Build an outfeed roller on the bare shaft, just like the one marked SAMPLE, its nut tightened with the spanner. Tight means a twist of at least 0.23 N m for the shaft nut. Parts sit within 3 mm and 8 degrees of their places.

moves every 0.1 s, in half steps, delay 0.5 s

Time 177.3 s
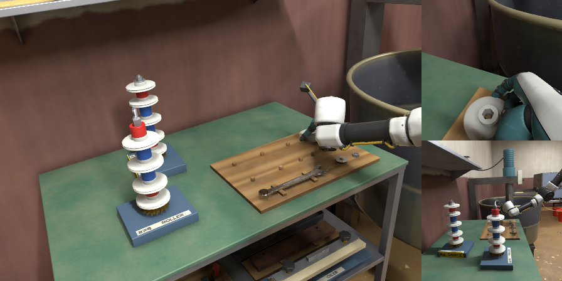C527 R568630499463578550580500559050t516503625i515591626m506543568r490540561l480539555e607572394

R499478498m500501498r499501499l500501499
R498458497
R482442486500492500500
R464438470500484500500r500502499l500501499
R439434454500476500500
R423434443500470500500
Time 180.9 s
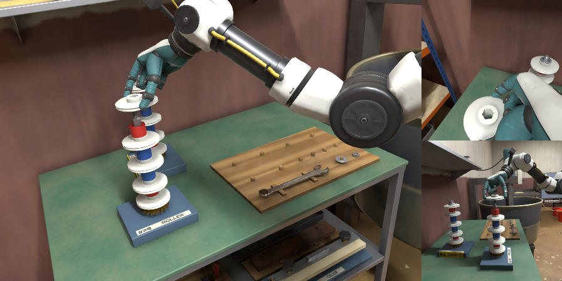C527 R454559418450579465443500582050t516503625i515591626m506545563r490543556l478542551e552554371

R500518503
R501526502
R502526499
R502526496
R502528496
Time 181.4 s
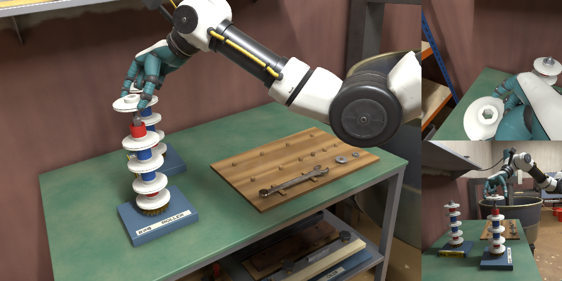C527 R454559418450579465442499582050t516503625i515591626m506545563r490543556l478542551e552555371

R500526497
R500522497t500514500i500488500
R502512499t500505500i500496500
Rt500499500i500501500
R502498499t500497500i500503500
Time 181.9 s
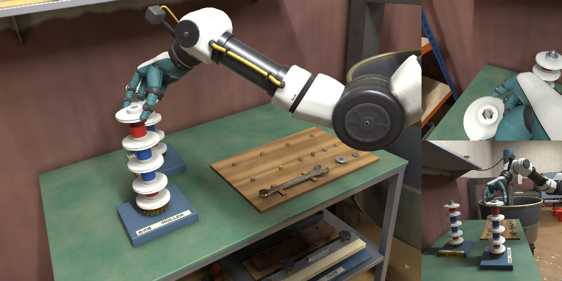C527 R454566418450579464442500581050t516503625i515591626m506545563r490543556l478542551e554557371

Rt500496500i500504500
hold
Rt499497500i500502500m500499502r500499502l500499501
Rt499498500i500502500m500499506r500498504l500499504
Rt499498500i500502500m500498507r500497505l501498506
Ri500502500m500499507r500499506
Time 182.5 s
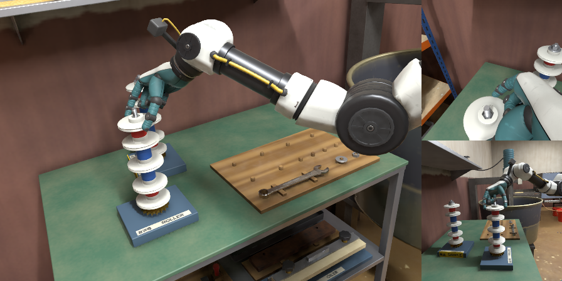C527 R454570418450579464442500581054t516500625i515593626m506545563r490543556l478542551e555558371

Rm500500506l500500502
Rt500499500r500500504l500500502
Rr500500502
Rm500501501r500500502
Rl500500502
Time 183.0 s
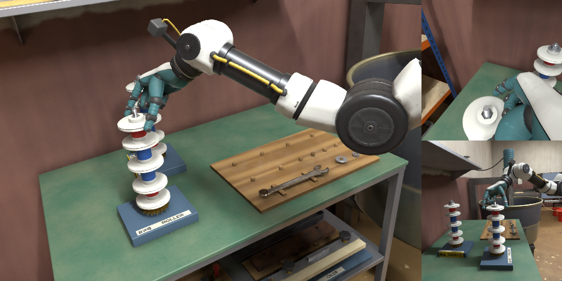C527 R454570419450579464442500581059t515496625i515597626m507543568r490541560l478540554e555558371

hold
Ri500501500
Rt500498500i500502500
Rt500496499i501504499
Rt500494499i501505499
Ri500505499
hold
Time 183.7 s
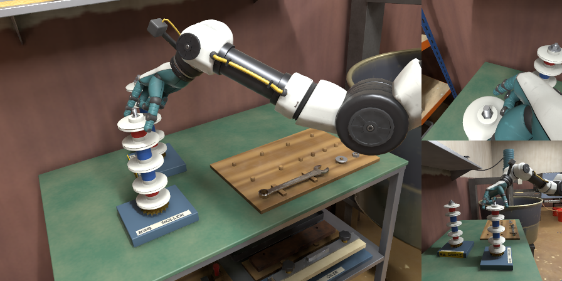C527 R454570419450579464442500581062t515495625i515599626m506544574r490541566l478539559e555558371

hold
Rt500499500
hold
hold
hold
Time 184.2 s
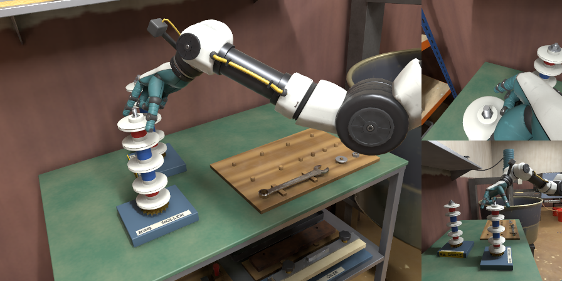C527 R454570419450579464442500581072t515488623i515604624m506544574r490541566l478540559e555558371

R515488506
R528476516
R546466530
R555464536502500499500t500507501i500494501
R576476540504504495500t500514501i500488501
R593494539505512494500t500514501i500488500
R604522533507520489500t500511501i500493499
R606540529509524485500i500491489
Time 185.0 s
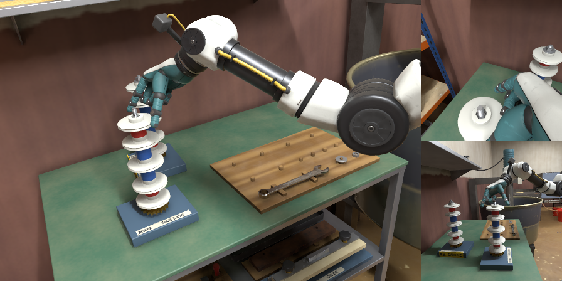C527 R457567421450579465442499581072t515488623i515604624m506544574r490541566l478540560e556559372

R605550525509526483500t500501497i501488482
R605552525507526482500t500504494i501489484
R605552525507528482500t500509486i500498492
R606552526507528482500t500511484i500497498
R605552525507528482500t500509488i500501500
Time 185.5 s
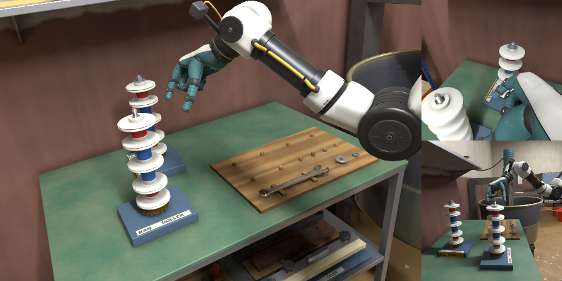C527 R477567431451583472449499586048t515504626i515590625m506544574r490541566l478540560e567566378

R605552525505526481500t500500503i501496499
R602552524504526482500t500499501i500498500
R604552526504526482500t500501498i500497499
R604552526502528480500t500507494i501495498m500500497r500500498l501500498
R605552528502528480500t500502496i500501500m499500500r500500501l501500500
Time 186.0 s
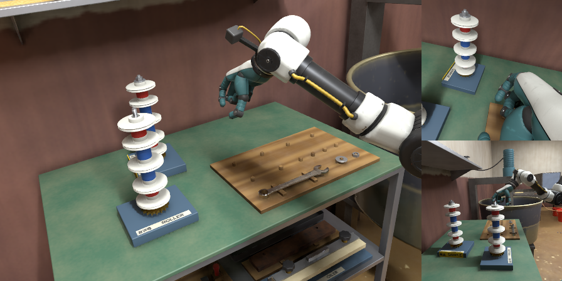C527 R506582438460591489472499596030t516516609i516577608m506544574r490541566l478540560e588578377

R604552526501528482500t500498500i500501501m500500501
R602552527501526482500t500499499i499503501
R602552527498526481500
R603552529498526481500
R603552529498528481500
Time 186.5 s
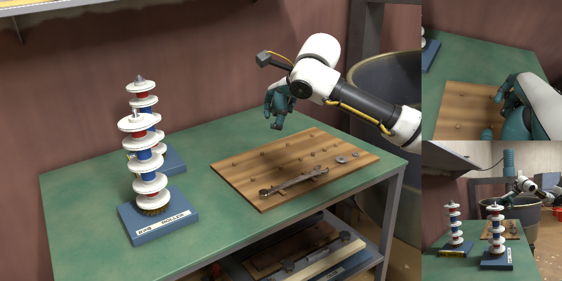C527 R531595446473596499495500600024t516519607i517573606m506544572r490541565l479540558e607581379

R602552527498528481500
R596550526497526482500
R590546524495524484500
R569534520496518488500
R547522512498512491500
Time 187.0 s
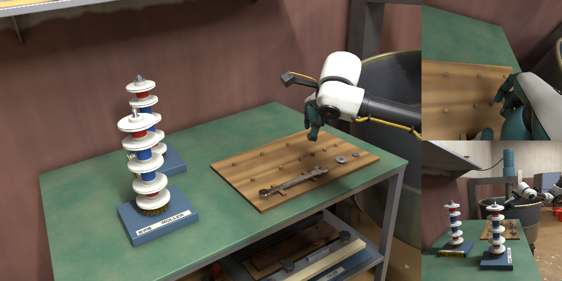C527 R557608453487599502516500599027t516518606i516575608m506544574r490541566l479539559e625578384

R524510504
R507502499500502497500
hold
hold
hold
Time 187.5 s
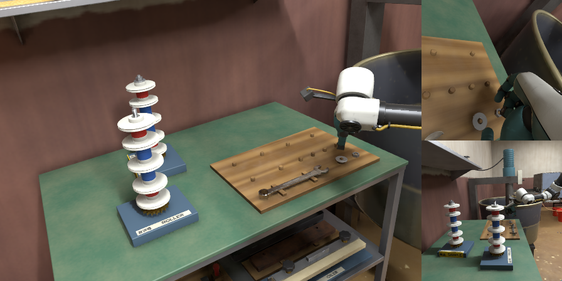C527 R576619458499600500533500594027t516518606i516576608m506544574r490541566l479539559e635573388

hold
R497496500
hold
R497498500
hold
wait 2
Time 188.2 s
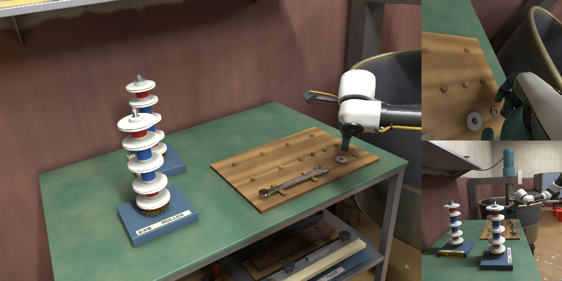C527 R577619458500600501534499594027t516518606i516576608m506544574r490541566l479539559e635573388

R498512497
R498528497
R499542496
R499546496
R499544496
R498536497
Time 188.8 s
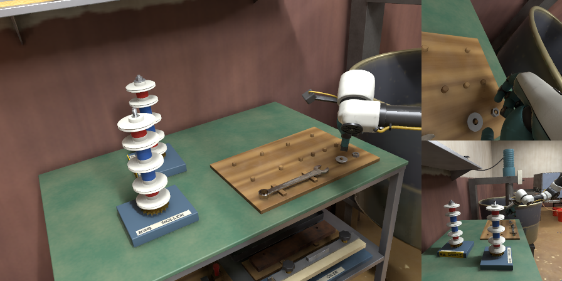C527 R577620459500600501534499594027t516518606i516576608m506544574r490541566l479539559e635574387

R499520498
hold
hold
Rt501506500i501494500
Rt501512500i501488500
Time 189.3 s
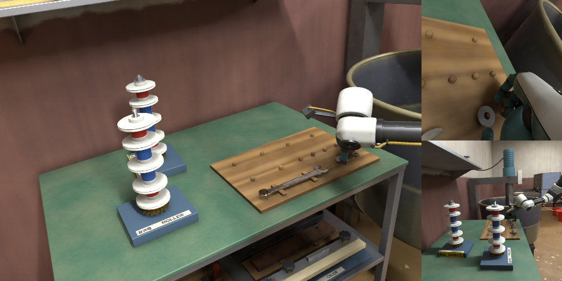C527 R577631458500600500534500594027t516518606i516576608m506544574r490541566l479539559e631577383

Ri501488500
Rt501507500i501495500
Rt500496499i500499499
Rt500497498i501497498m500500498r500500498l500500499
Rt500499498i501494497m500500497r500500497l500500497
Rt500503499i501493498m500500497
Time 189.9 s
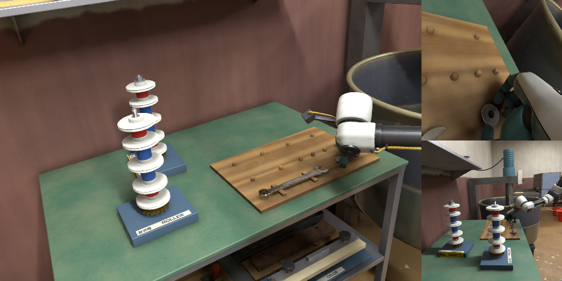C527 R577632458500600501534499594019t517523606i517570608m506544574r490541566l479539559e631578382

Ri501494499m500500497r500500497
Rt500504499m500500497r500500497l501500498
Rt500504498i501492497m500500497l501501498
Rm500500497r500500497l501501498
Ri501492497m500500497r500500497l500500498
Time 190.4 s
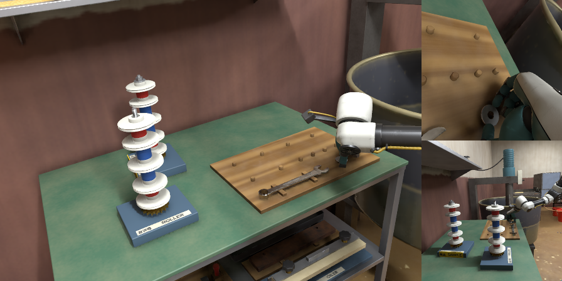C527 R577632458500600501534499594017t517523606i518566607m507544573r490541565l479540558e631578382

hold
Rm500500497r500501497l500500498
hold
hold
R499484498m500501498r499501499l500501499
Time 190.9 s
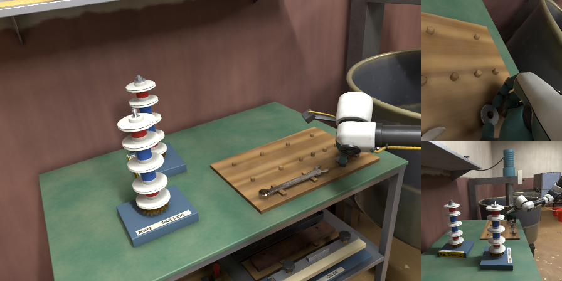C527 R577632458500600501534499594015t517525607i517566608m507544568r490541561l479540555e631578382

R499468498
R492454496
R481450492500496500500r500501499l500501499
R454446483500492500500
R429440477500488500500
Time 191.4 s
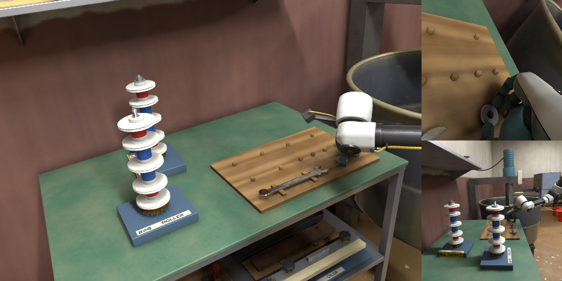C527 R577632458500600501534500594015t517525607i517566608m507544564r490541557l479540552e631577383

R407434468500486500500
R400430466499484498500
R396430464499482498500
R397428466500482500500
R399430464500484500500
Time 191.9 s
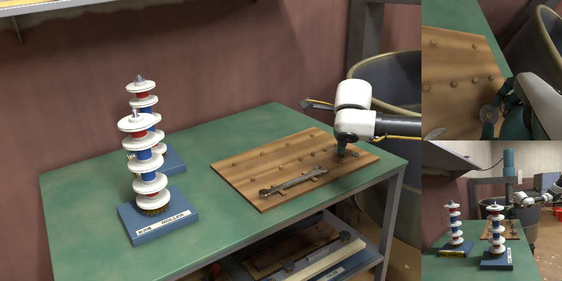C527 R572621456500600501531500595016t517525607i517566608m507545563r490543556l478542551e628578383

R399430464500484500500
R398430463500482500500
R398432463500482500500
R396434464500482500500
R395436462500482500500
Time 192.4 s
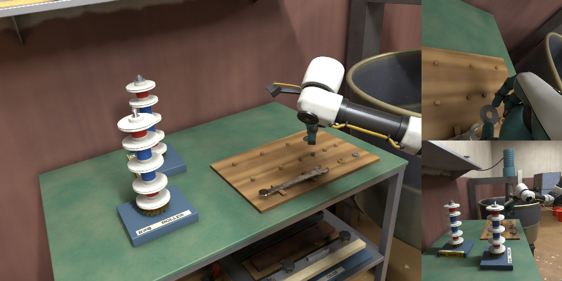C527 R550607449500600500519500598016t517525607i517566608m507545563r490543556l478542551e608581379

R395440462501482502500
R394442461501482502500
R391444461501482502500
R391446461500482500500
R390450459500482500500t498503497
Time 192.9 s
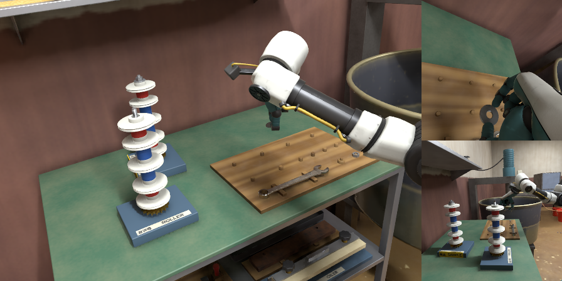C527 R526591441501600500505500600016t518525607i517566608m507545563r490543556l478542551e582577372

R388450460501480502500
R387452459500480503500
R387454459500480503500
R387456459498482501500
R390456459501482502500
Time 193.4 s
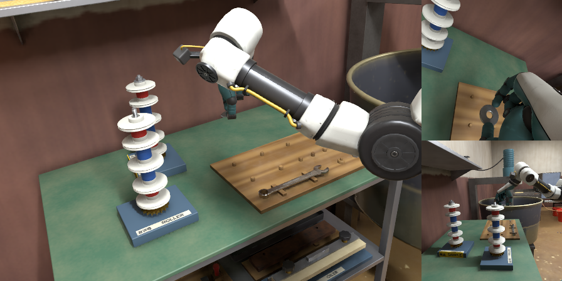C527 R497577432501600500489500599016t518525607i517566608m507545563r490543556l478542551e556562365

R398458463501482502500
R414466468501484502500
R442484477
R469500486500494503500
R489508493
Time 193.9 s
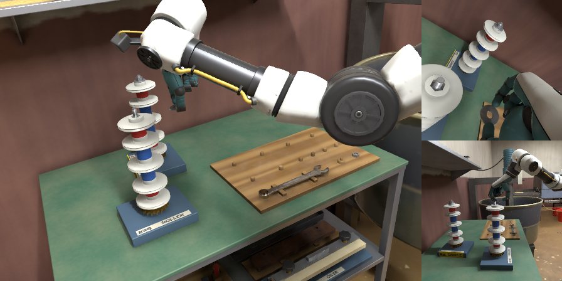C527 R469567423501600500473500596016t517525607i517566609m507545563r490543556l478542551e541542363

hold
hold
hold
hold
hold
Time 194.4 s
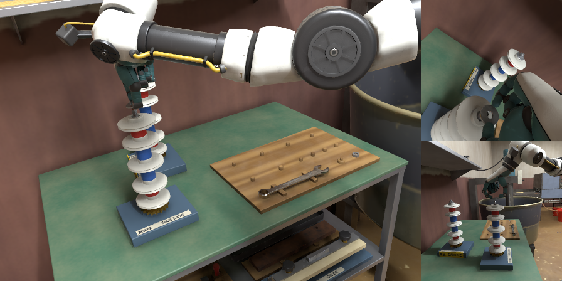C527 R453563417500600500464500593016t517525607i517566609m507545563r490543556l478542551e536528363

hold
R503494498
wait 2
R502496496
hold
Rt498502498i502491495
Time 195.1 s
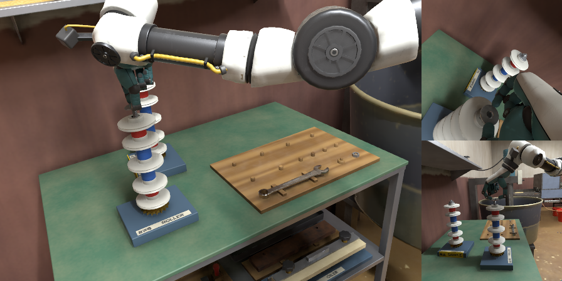C527 R453563417500600500464500593016t517525607i517566609m507545563r490543556l478542551e536528363

R503498498
R503500500
R504502502
R502502503
R503502500
R503502500
R502504499
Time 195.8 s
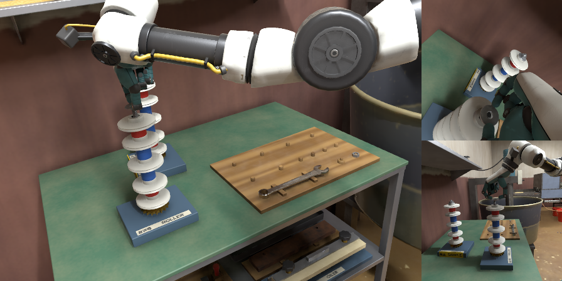C527 R454563417500600500464500593016t516524607i518565608m507545563r490543556l478542551e536529363

R502504499
R502506496
R502506496
R502508496
R502508496
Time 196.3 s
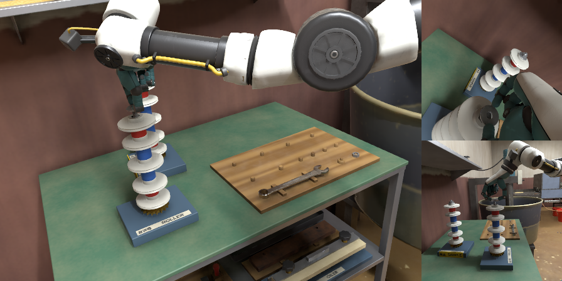C527 R454565418500600500464500593016t516524607i518565608m507545563r490543556l478542551e536529363

R503508498
R503508498
R502506496
R502502496
hold
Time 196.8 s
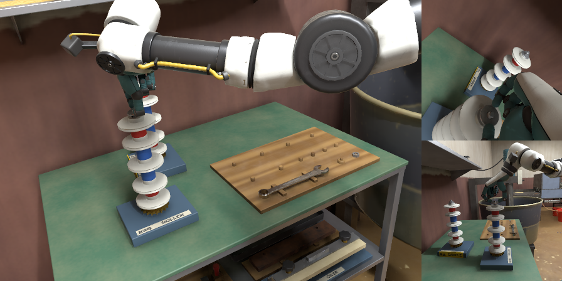C527 R454567418500600500464500593016t516524607i518565608m507545563r490543556l478542551e536530363

hold
hold
Rt500502499i501496499
Rt500500501i500499500
Rt500498500i500502500
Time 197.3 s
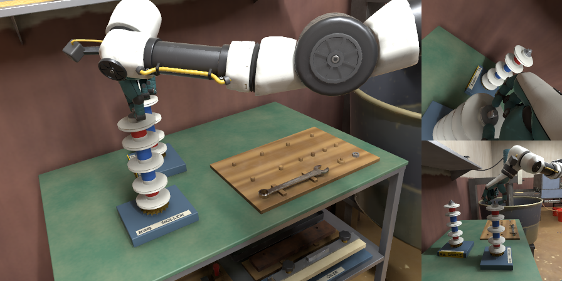C527 R454569418500600500464500593016t516524607i518565608m507545563r490543556l478542551e537530363

Rt499495501i499504500
Rt500494500i499508500m500499503r500499502l500499501
Rt500498499m500499507r500497503l501498505
Rm500498507r500498506l500499503
Rm500499507r500499504l501498506
